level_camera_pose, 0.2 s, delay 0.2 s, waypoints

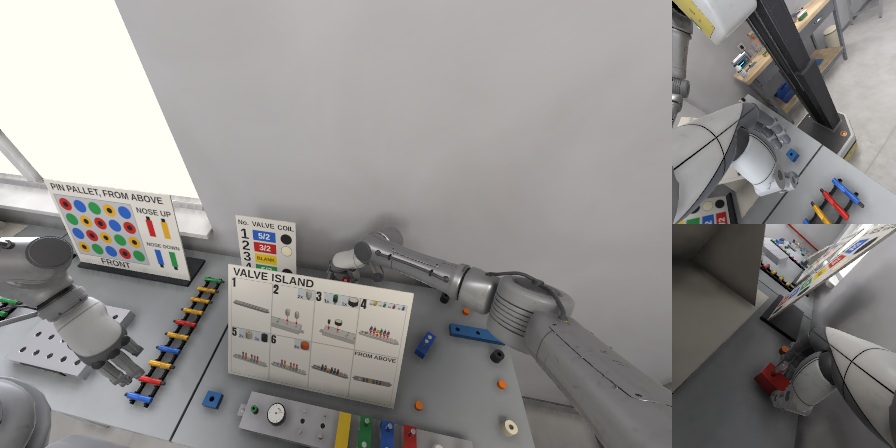R 21 734 503, 0 100 0, -97 0 23, 24, tips 15 27 134, 25 71 135, 7 65 136, -11 44 70. L -415 566 200, 0 100 0, -85 0 53, 45, tips 14 -20 134, 26 -81 136, 6 -81 135, -11 -44 71. Base. Head 11 43. Camera 768, 0 69 73, 100 0 0
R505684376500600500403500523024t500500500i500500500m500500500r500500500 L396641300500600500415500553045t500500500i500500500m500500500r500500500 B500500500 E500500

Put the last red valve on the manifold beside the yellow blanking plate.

R510674373500600500402500522008t501521494i499491498m499487494r500500497 L396641300500600500415500553046t500501500m500499500
